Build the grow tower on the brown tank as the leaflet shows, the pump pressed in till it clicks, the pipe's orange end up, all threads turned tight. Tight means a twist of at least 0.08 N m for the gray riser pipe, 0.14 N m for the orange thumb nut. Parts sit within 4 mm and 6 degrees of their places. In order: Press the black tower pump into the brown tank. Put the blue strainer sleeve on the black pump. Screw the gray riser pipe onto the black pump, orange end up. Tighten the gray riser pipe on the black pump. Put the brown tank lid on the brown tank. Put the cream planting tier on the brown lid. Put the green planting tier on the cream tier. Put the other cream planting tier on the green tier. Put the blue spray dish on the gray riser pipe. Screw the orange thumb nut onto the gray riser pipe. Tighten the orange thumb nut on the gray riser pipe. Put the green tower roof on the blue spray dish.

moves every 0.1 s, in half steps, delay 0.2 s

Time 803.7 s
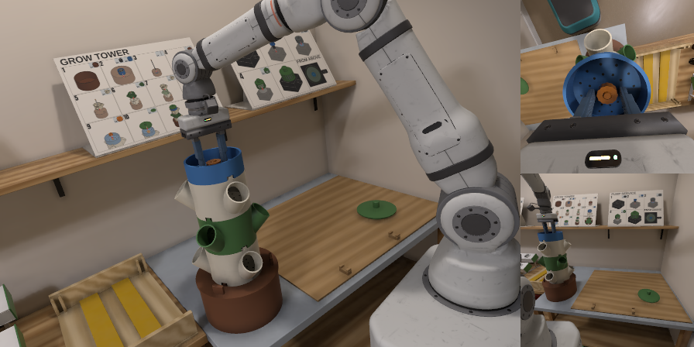C521 R461569454499600500426499433045e541493410

R502500499500384500500
R502498499500382500500
R500500500500382500500
R500500500500382500500
R500500500500390500500
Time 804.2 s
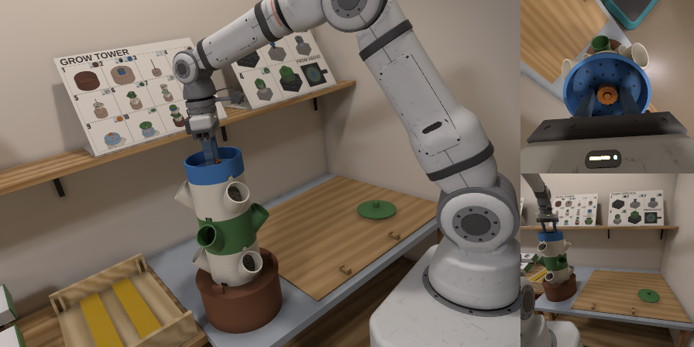C521 R461569454499600500520500402045e541493410

R500498500500428500500
hold
hold
R500500500502500499460
R502500499500500500460
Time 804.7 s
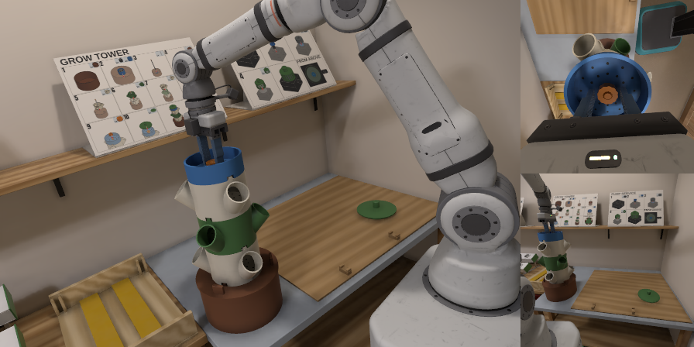C521 R461569455499600500566500425045e541493410

R502500499500500500460
R500500500500500500460
hold
hold
R500500500500508500500
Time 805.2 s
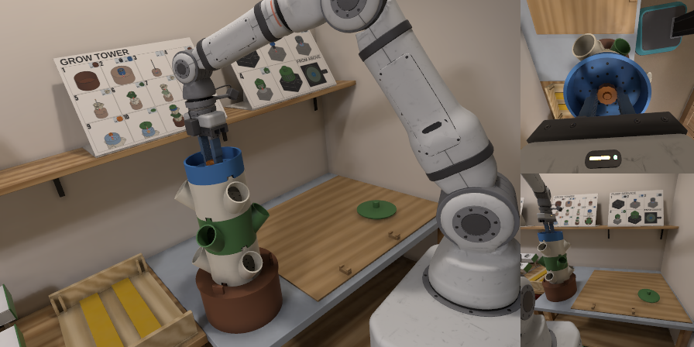C521 R461569454499600500567500425033e541493410

R500500500500544500500
R500500500500586500500
R500500500500610500500
R500500500500614500500
R500500500500614500500
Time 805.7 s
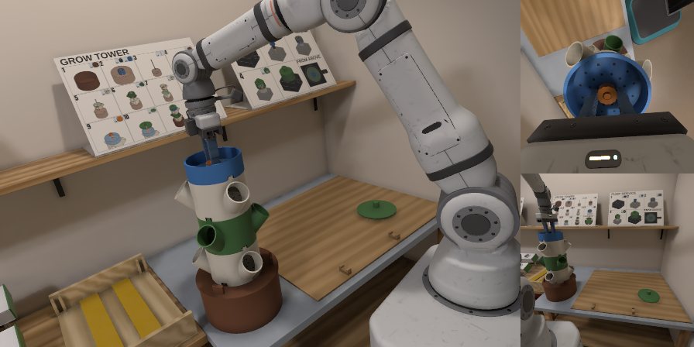C521 R461569454499600500523500403033e541493410

R500500500500614500500
R500500500500614500500
R500500500500614500500
R500500500500614500500
R500500500500614500500
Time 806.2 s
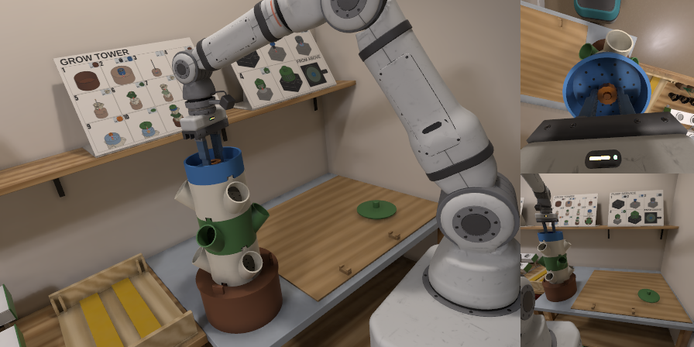C521 R461569454499600500430499429033e541493410

R500500500500616500500
R500500500500616500500
R500500500500614500500
R500500500500614500500
R500500500500614500500
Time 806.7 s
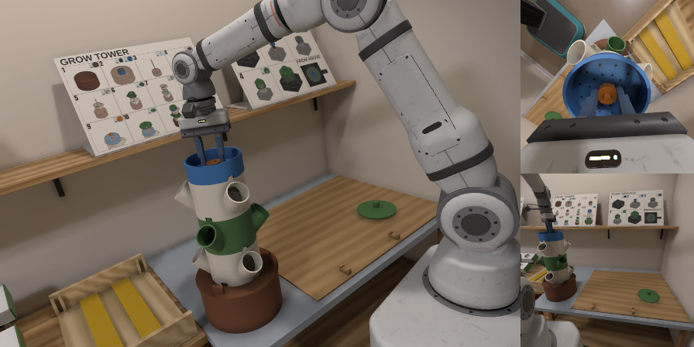C521 R461569454499600500402499522033e541493410

R500500500500614500500
R500500500500614500500
R500500500500612500500
R500500500500594500500
R500500500500570500500
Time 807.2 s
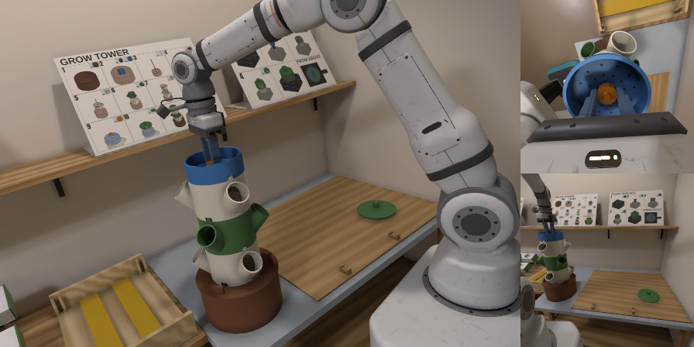C521 R461569454500600500466500594033e541493410

R500500500500548500500
R502500499500534500500
R502500499500522500500
R500500500500516500500
hold
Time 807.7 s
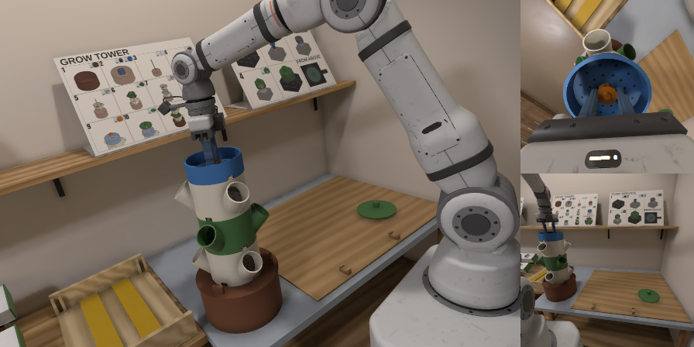C521 R461569454499600500507500600033e541493410

hold
hold
R500500500500508500500
R500500500500512500500
hold
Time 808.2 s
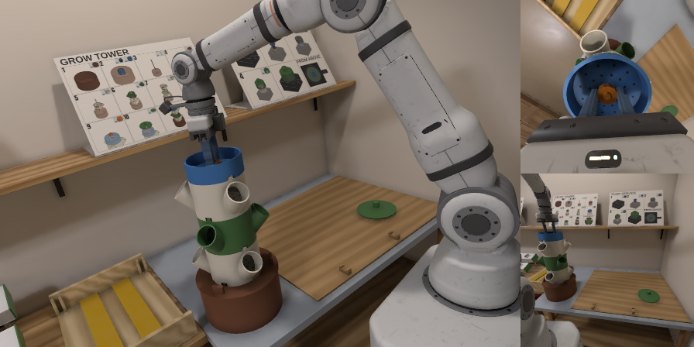C521 R461569454500600500512500599033e541493410

hold
R500500500500502500519
hold
hold
hold
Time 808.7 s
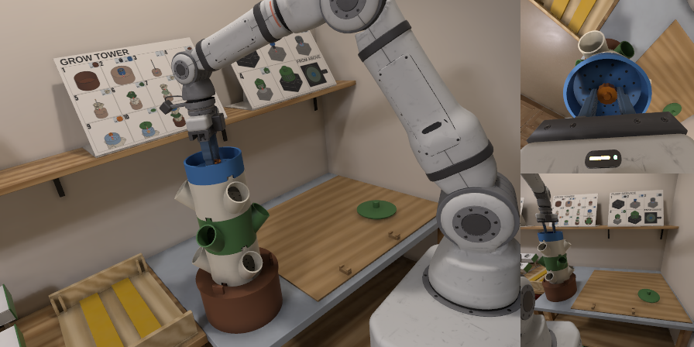C521 R461569454500600500516500599043e540493410

hold
hold
hold
hold
R502494499
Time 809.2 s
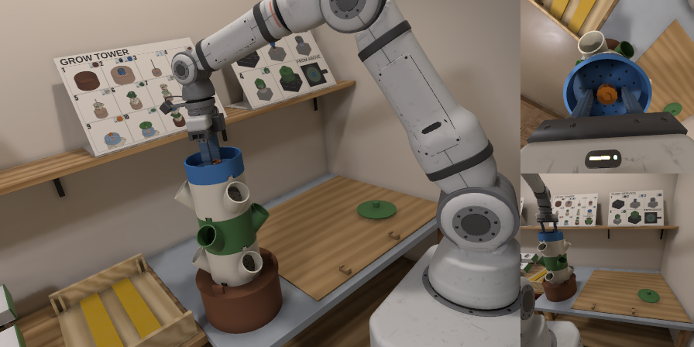C521 R461569454500600500516500599052e540493410

R502488499
R509472495
R519458488500502500493
R544446474
R569448462500502500500
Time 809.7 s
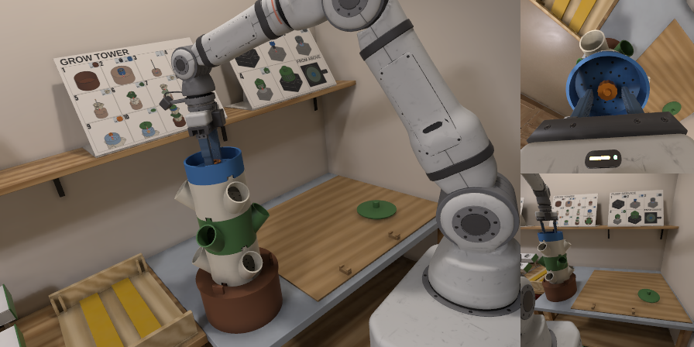C521 R462564453500600500516500599052e543492409

R591466463500504500500
R601488473
R599518507500504500500
R593542541500504500500
R585560570499504498500
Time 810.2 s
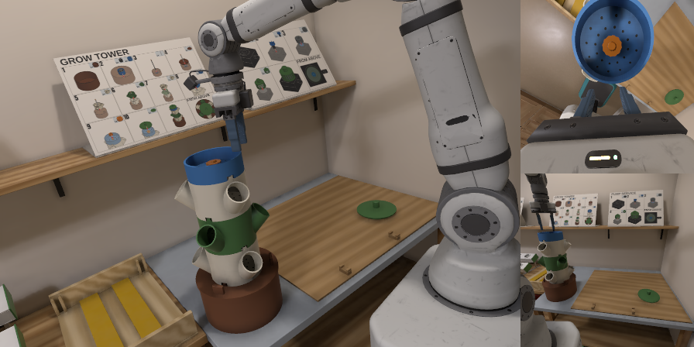C521 R484559447499600501519500598045e562485399

R582570584499504498500
R580574589500504500500
R582574590500504500500
R582574590502504499500
R580574591502504499500
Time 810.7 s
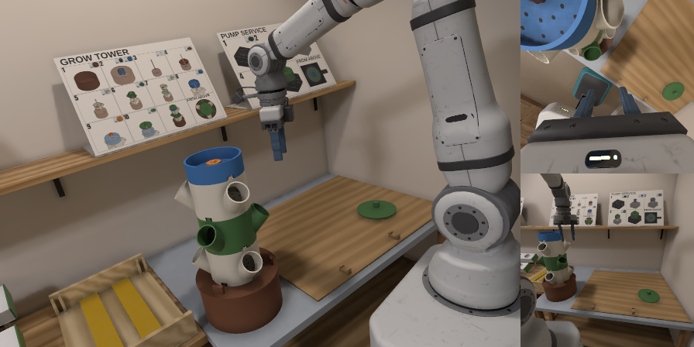C521 R506576468499600500523501597045e565485405

R580574591502504499500
R581574593502504499500
R581574593502504499500
R579574592502504499500
R579574592502504499500
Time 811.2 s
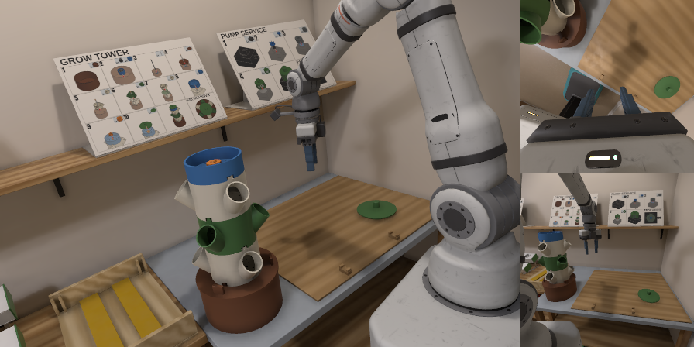C521 R526595491499600500526500596045e564489420

R581574593500504500500
R581574593500504500500
R581576593502504499500
R581576593501504497500
R581574593501504497500
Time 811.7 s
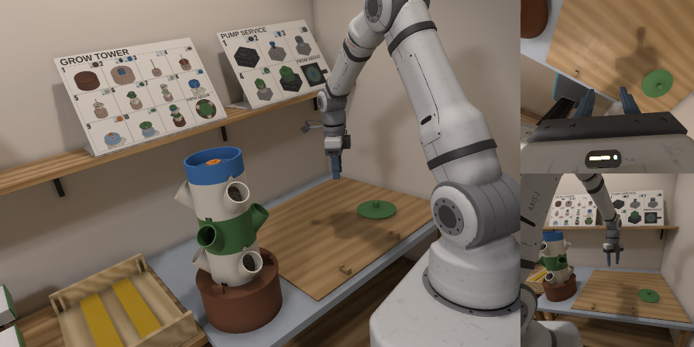C521 R547614514499600500530500595045e566500443

R579574594502504499500
R579576594502504499500
R581576593502504499500
R581576593502504499500
R575576589502504499500
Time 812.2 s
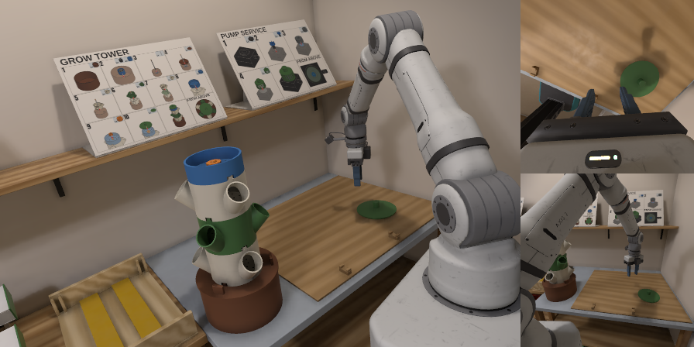C521 R568633538500600500533500594045e574518464

R567576579502504499500
R552572561
R536564542502502499500
R516548526
R505532513
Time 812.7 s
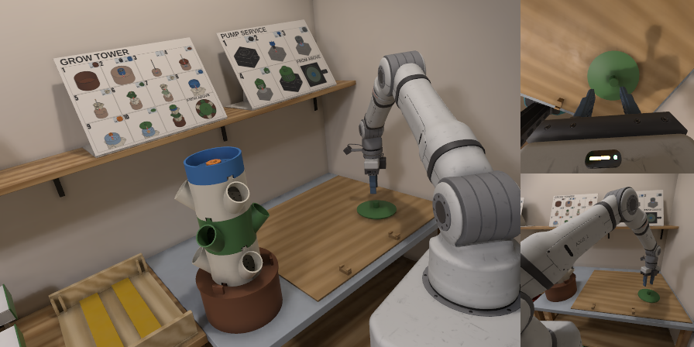C521 R583651555500600500536500593045e582539479

R501514504
R500504500
R500500500
hold
hold
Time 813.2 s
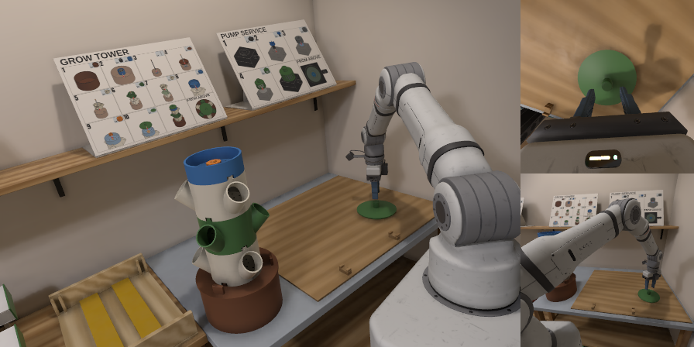C521 R584655557500600501536499593045e583543480

hold
R500502500
R500508500
R500522500
R500534500
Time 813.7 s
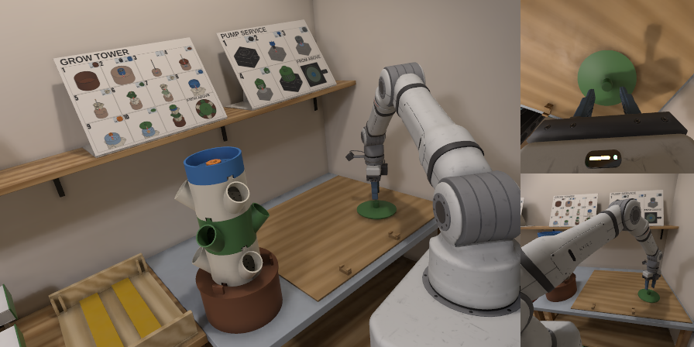C521 R584656557500600501536499593045e583544481

R500540500
R498538501
R500528500
R500514500
R500504500
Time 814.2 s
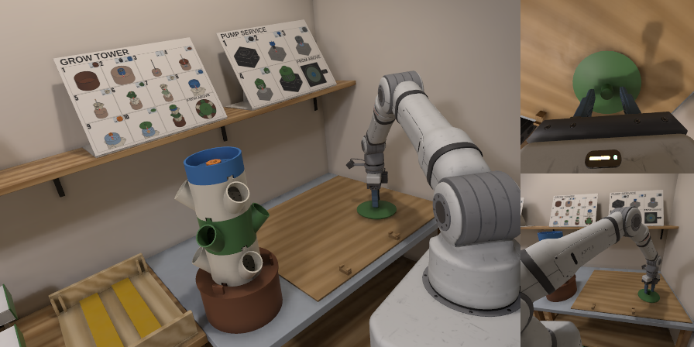C521 R584665557500600501536499593045e583550483

hold
R500500500500500500460
R500500500500500500460
R500500500500500500460
R500500500500500500460
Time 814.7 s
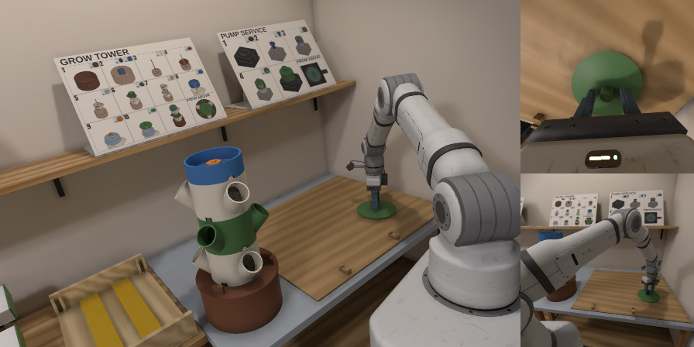C521 R584666557500600501536499593042e583550483

R500498500500500500467
hold
hold
hold
hold
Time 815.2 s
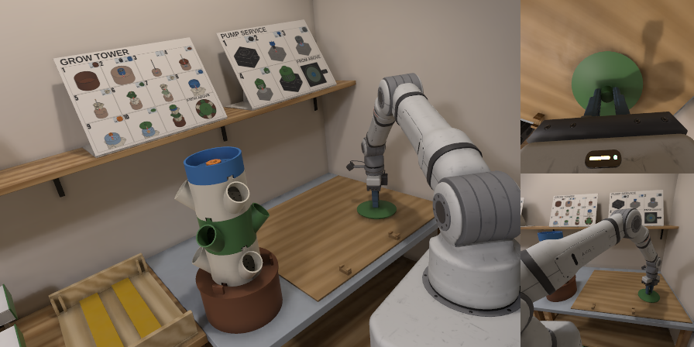C521 R584666557500600501536499593022e583550483

hold
hold
R500496500
R499488498
R493468494
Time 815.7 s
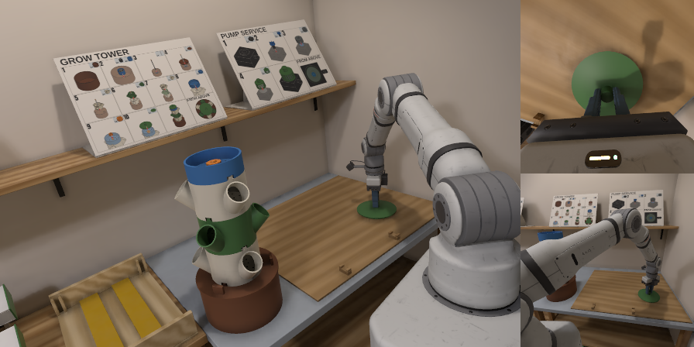C521 R584665557500600501536499593022e583550483

R486446486
R468420474500498500500
R452406461500496500500
R435398448500496500500
R427400440498496501500
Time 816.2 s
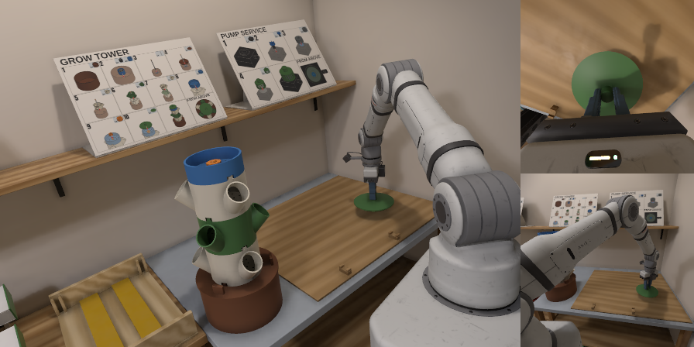C521 R578650552500600501535499594022e579536477

R421402436498494501500
R421402434498494501500
R421400434
R421400434498496501500
R421402434498494501500
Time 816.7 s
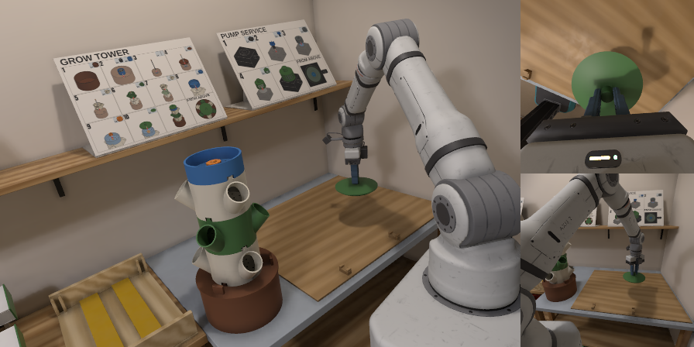C521 R558625536500600501531499595022e570513460

R421402436500494500500
R421402436500494500500
R421400434
R421402434498496501500
R420400437498494501500
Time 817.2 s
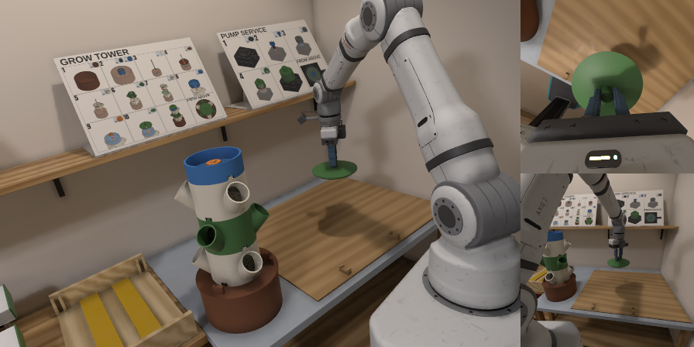C521 R538600519500600501527499596022e564498440

R420402437498494501500
R420402437500494500500
R421402436500494500500
R421400436
R421400436498496501500
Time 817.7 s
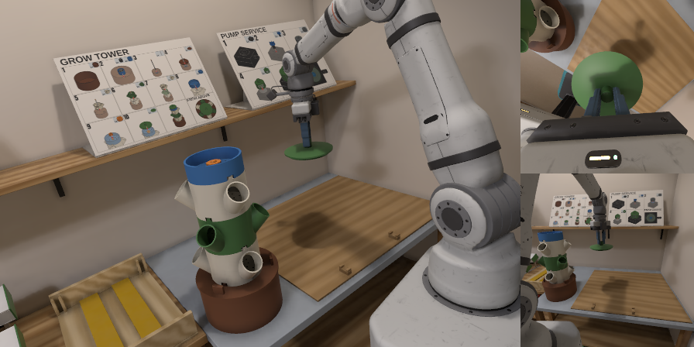C521 R518575502500600501522499598022e561491423

R421402436498494501500
R419408435498494501500
R416416432500494500500
R410436428501494502500
R406456423
